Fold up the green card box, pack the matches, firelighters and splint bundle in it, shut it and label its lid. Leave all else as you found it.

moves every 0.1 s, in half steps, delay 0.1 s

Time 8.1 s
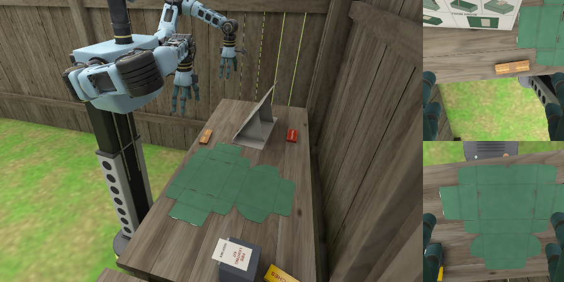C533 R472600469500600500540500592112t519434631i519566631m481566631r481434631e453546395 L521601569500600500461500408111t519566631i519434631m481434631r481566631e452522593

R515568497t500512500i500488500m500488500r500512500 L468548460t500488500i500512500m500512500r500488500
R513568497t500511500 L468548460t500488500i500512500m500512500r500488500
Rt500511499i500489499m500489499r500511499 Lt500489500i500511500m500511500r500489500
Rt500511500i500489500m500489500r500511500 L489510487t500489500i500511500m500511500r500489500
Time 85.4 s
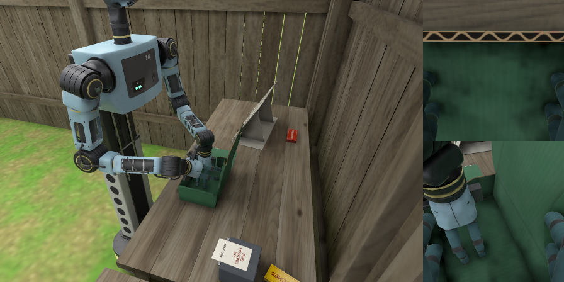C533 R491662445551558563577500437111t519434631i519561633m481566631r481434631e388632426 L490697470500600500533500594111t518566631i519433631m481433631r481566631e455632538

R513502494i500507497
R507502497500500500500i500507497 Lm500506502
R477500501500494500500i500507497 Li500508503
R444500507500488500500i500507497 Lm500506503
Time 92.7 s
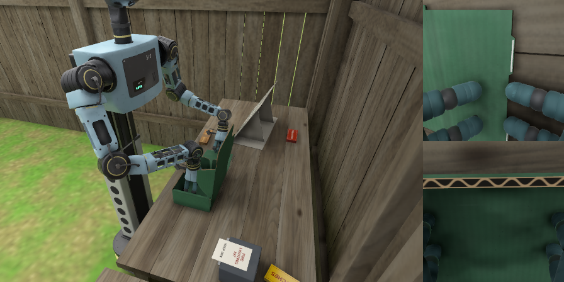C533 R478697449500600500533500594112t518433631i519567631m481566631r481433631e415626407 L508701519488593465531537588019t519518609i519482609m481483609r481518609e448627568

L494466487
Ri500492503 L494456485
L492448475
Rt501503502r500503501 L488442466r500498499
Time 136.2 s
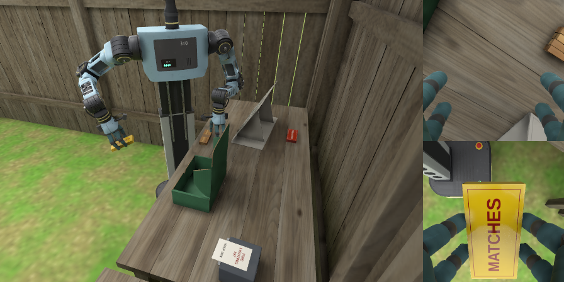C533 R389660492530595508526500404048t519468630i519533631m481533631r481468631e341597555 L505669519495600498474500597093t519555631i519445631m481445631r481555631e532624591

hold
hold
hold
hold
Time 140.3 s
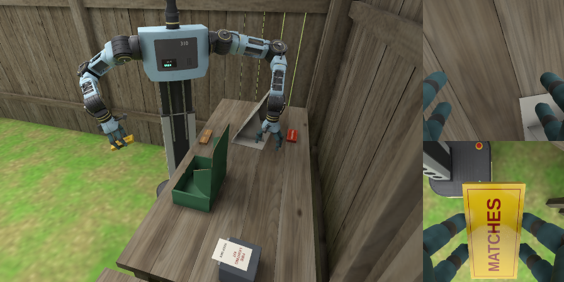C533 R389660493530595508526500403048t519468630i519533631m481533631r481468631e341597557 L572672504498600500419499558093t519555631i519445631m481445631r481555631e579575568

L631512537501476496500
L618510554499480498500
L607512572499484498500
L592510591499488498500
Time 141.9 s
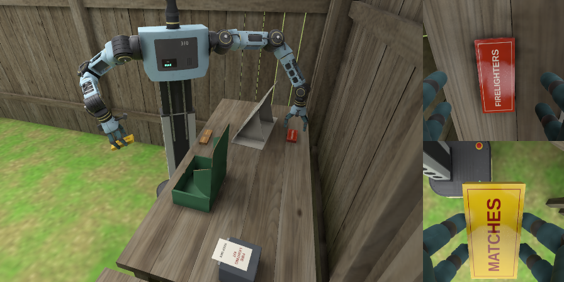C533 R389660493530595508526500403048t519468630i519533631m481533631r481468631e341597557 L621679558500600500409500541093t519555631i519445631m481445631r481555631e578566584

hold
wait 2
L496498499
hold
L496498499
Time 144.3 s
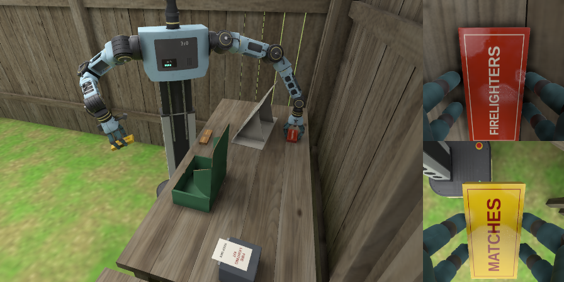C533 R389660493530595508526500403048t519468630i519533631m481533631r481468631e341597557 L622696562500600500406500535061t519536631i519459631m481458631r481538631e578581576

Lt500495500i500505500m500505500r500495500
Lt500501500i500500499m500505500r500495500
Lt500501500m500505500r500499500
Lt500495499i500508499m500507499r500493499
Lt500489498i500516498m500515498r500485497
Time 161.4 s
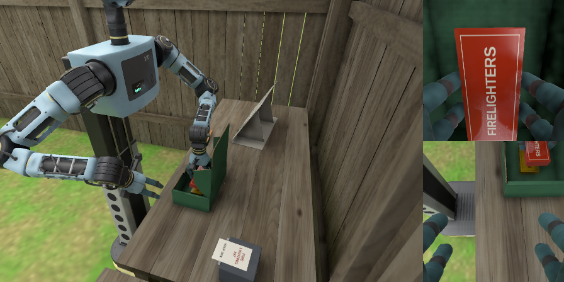C533 R438651405519582554594500467090t519447631i519553631m481554631r481446631e352597387 L484684455500600501405500533051t519531631i519463631m481464631r481532631e491609529

L501542502
L499522503
hold
hold
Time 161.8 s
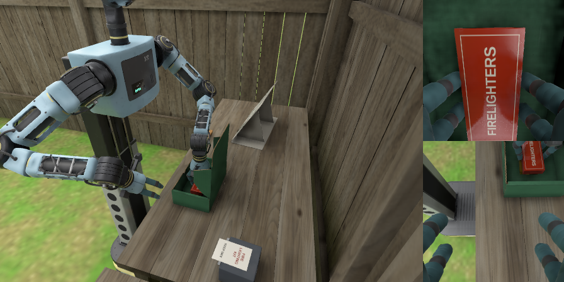C533 R438651405519582554594500467090t519447631i519553631m481554631r481446631e352597387 L484691455500600500406500533051t519531631i519463631m481464631r481532631e489612527

hold
L499498503
Lt500491499i500516497m500516498r500485497
Lt500497500i500505500m500505500r500495500e505494496
L499496503t500501500i500499500m500499500r500501500
Lt500503500i500497500m500497500r500503500
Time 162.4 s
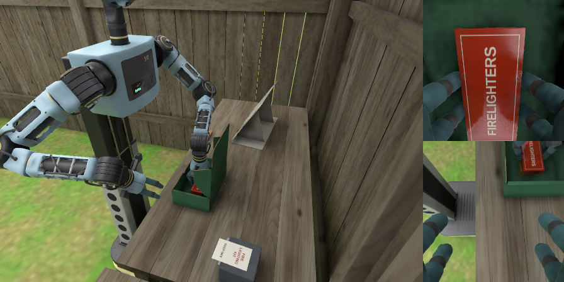C533 R438651405519582554594500467090t519447631i519553631m481554631r481446631e352597387 L484691455500600500406500533052t519532631i519463631m481464631r481533631e489612527

L499486503t500505500i500495500m500495500r500505500
L493450505t500518500i500485500m500484500r500517500
L488410508t500516500m500487500r500515500
L480388522t500511500i500493500m500492500r500511500
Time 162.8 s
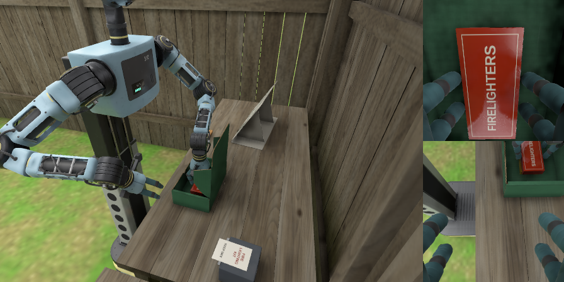C533 R438651405519582554594500467090t519447631i519553631m481554631r481446631e352597387 L484689455500600500406500533064t519538631i519458631m481458631r481538631e490611528

L472390542500498500500
L464412574503496501500i500502500m500501500e520474569
L457436602503494501500e511476592
L454456622503494501500e502476609
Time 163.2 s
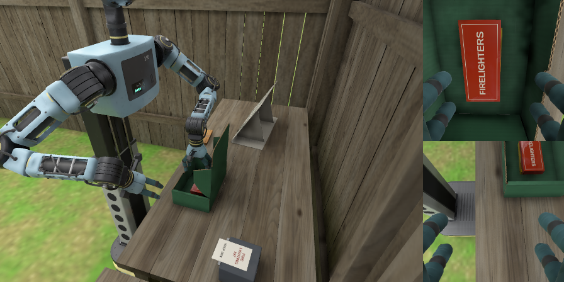C533 R438651405519582554594500467090t519447631i519553631m481554631r481446631e352597387 L481674458500600499405501532083t519549631i519450631m481450631r481549631e493607535

L456468634501494502500
L468480638
L482490642503496501500
L499502642503496501500
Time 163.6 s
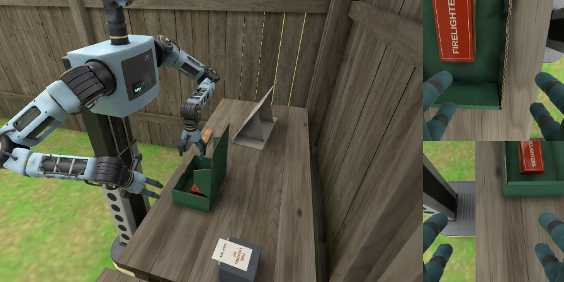C533 R438651405519582554594500467090t519447631i519553631m481554631r481446631e352597387 L474667479500600499404501529082t519549631i519451631m481450631r481549631e493603554

L512512644
L523520645
L529524644
L533524643502498499500
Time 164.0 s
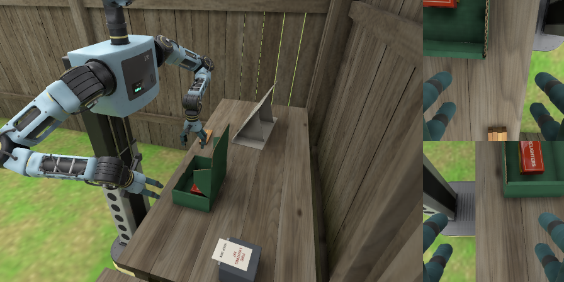C533 R438651405519582554594500467090t519447631i519553631m481554631r481446631e352597387 L476668502500600499404500528082t519549631i519451631m481450631r481549631e486593575

L533524643
R498500501 L533524643
L533524643
L535526642
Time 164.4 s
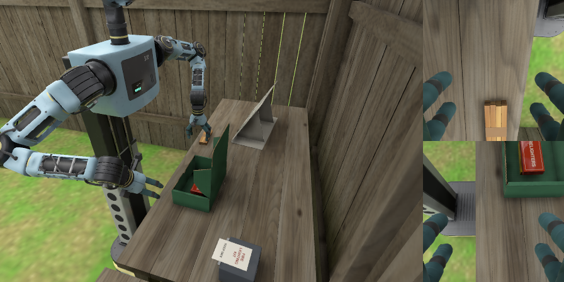C533 R438651405519582554594500467090t519447631i519553631m481554631r481446631e352597387 L480671521500600500404500527082t519549631i519451631m481450631r481549631e475580590

L535524642
L535524642500498500500
L535522636
L527516601
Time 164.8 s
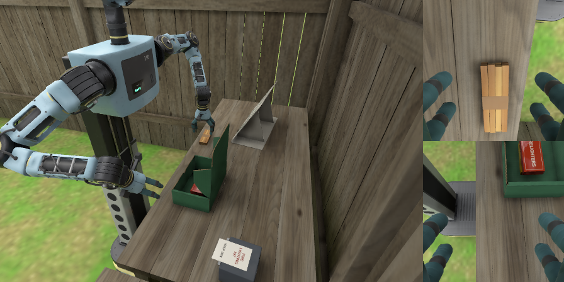C533 R438651405519582554594500467090t519447631i519553631m481554631r481446631e352597387 L486676547499600500404499527082t519549631i519451631m481450631r481549631e466568597

hold
L506502523501500497500
hold
hold
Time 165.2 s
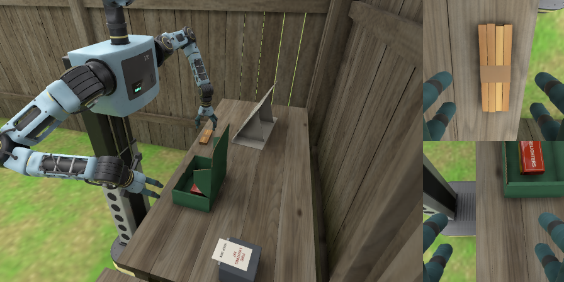C533 R438651405519582554594500467090t519447631i519553631m481554631r481446631e352597387 L490678559500600500403500526082t519549631i519451631m481450631r481549631e462564598

hold
L496534501500498500500t500495500i500505500m500504500r500496500
L493566505
L493580505i500505500
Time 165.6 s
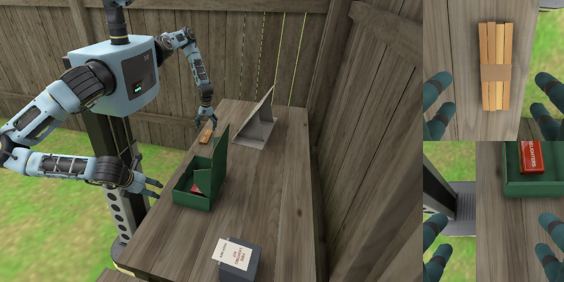C533 R438651405519582554594500467090t519447631i519553631m481554631r481446631e352597387 L490679559500600500403500526081t519549631i519451631m481451631r481549631e463564598

L495574504t500495500i500505500m500504500r500496500
L498564501t500495500i500505500m500504500r500496500
L497554499t500495500i500505500m500504500
L497538499t500495500i500505500m500504500r500496500
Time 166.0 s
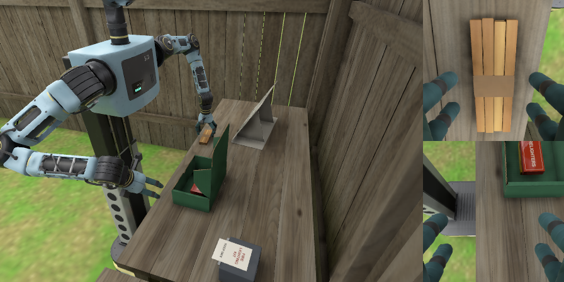C533 R438651405519582554594500467090t519447631i519553631m481554631r481446631e352597387 L489691560500600500403500525069t519542631i519457631m481455631r481544631e467572596

Lt500495500i500505500m500504500r500496500
L498508501t500495500i500505500m500504500r500496500
Lt500495500i500505500m500504500r500496500
Lt500495500i500505500m500504500r500496500
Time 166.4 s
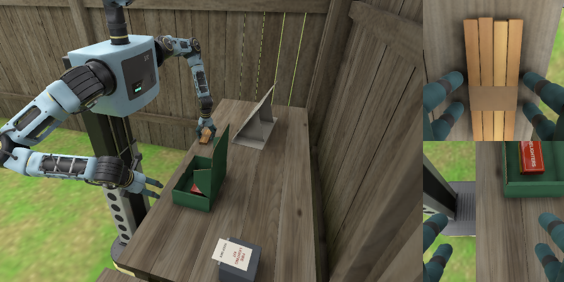C533 R438651405519582554594500467090t519447631i519553631m481554631r481446631e352597387 L489696560500600500403500525058t519537631i519462631m481460631r481540631e469576594

Lt500495500i500505500m500505500r500495500
Lt500495500i500505500m500505500r500495500
Lt500495500i500505500m500505500r500495500
Lt500495500i500505500m500505500r500495500
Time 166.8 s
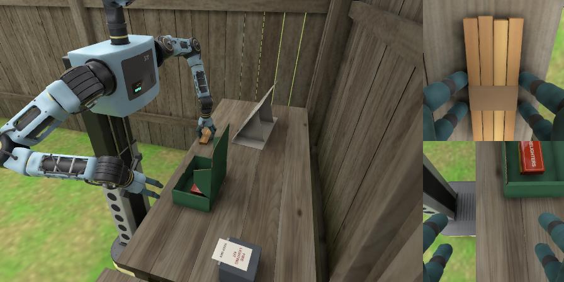C533 R438651405519582554594500467090t519447631i519553631m481554631r481446631e352597387 L489696560500600500403500525047t519531631i519467631m481464631r481535631e469576594

Lt500501500i500500499m500505500r500495500
Lt500501500i500500499m500505500r500495500
Lm500506500r500494500
Lt500497499i500503500m500503499r500497499
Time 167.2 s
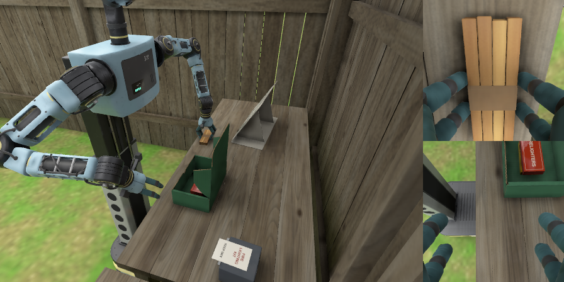C533 R438651405519582554594500467090t519447631i519553631m481554631r481446631e352597387 L489696560500600500403500525047t519531631i519468631m481469632r481530632e469576594

Lt500492498i500511498m500511497r500489497
L499500498t500487497i500519497m500519495r500481495
L499498496t500486497i500521495m500522494r500478494
Lr500479494
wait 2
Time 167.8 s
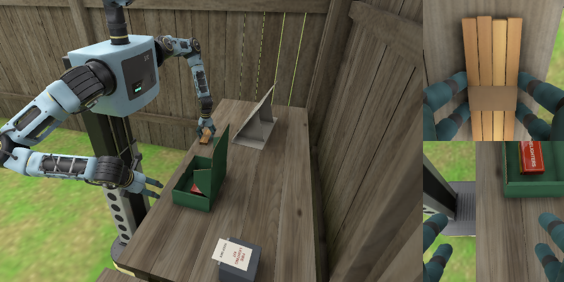C533 R438651405519582554594500467090t519447631i519553631m481554631r481446631e352597387 L489696560500600500403500525042t519528631i519470631m481470631r481529631e469576594

L500500500
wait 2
L499456498
L497416491
L493400468
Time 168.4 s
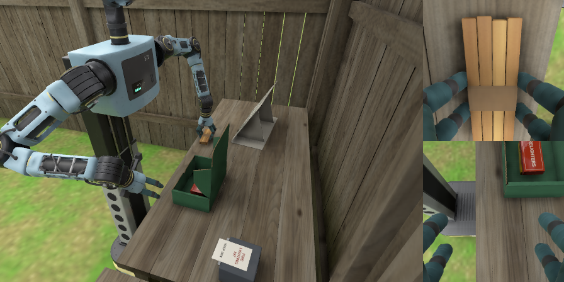C533 R438651405519582554594500467090t519447631i519553631m481554631r481446631e352597387 L489693560500600500403500525042t519528631i519470631m481470631r481529631e469575595

L488408441
L483430409
L479448385
L476460371500502500500
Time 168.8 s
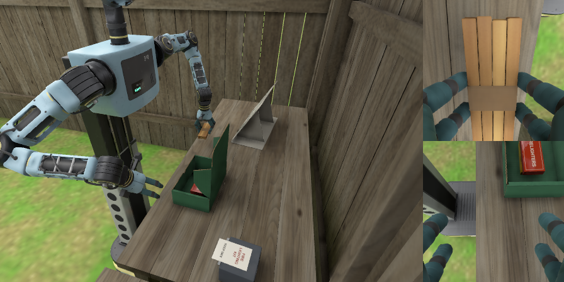C533 R438651405519582554594500467090t519447631i519553631m481554631r481446631e352597387 L488681552500600500403500525042t519528631i519470631m481470631r481529631e465568597

L476464364e550556468
L475466362e561564455
L475466362500502500500
L475466362
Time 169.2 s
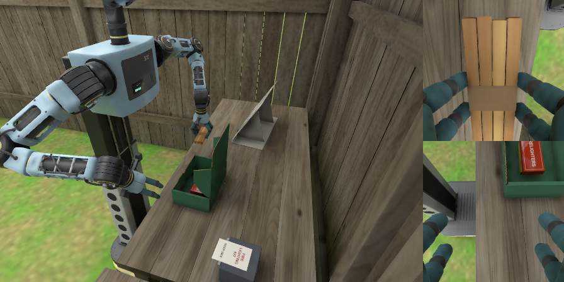C533 R438651405519582554594500467090t519447631i519553631m481554631r481446631e352596387 L484674529500600500403500526042t519528631i519470631m481470631r481529631e472576593

L475466362498504501500
L475466362
L473466363e565570395
L473466363e562566381
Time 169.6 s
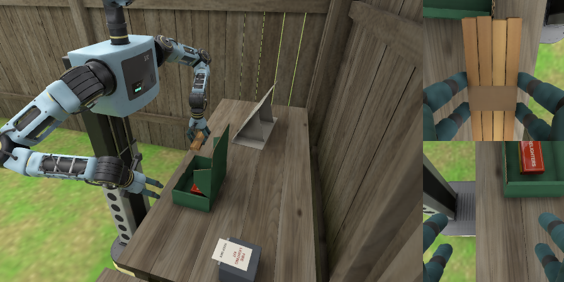C533 R438651405519582554594500467090t519447631i519553631m481554631r481446631e352596387 L480669507500600500404500527042t519528631i519470631m481470631r481529631e483588581

L473468363500502500500e555560373
L478470364e544552366
L484474364498504501500e535544363
L497486365e525534366
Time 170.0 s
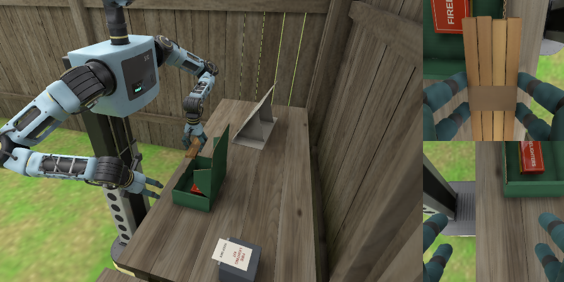C533 R438651405519582554594500467090t519447631i519553631m481554631r481446631e352597387 L477664485500600501404500528042t519528631i519470631m481470631r481529631e492598561

L511500369497506499500
L529512371497506499500
L536522379497508499500
L531518413
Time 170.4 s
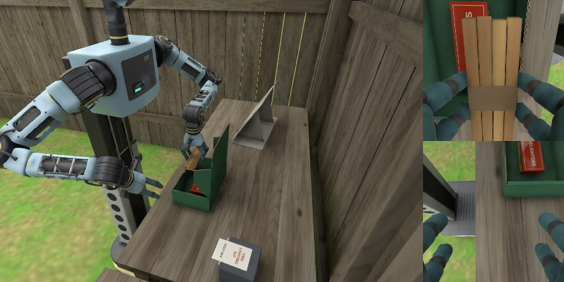C533 R438651405519582554594500467090t519447631i519553631m481554631r481446631e352597387 L478664466500600501405500531042t519528631i519470631m481470631r481529631e496603540

hold
hold
L504500499
hold
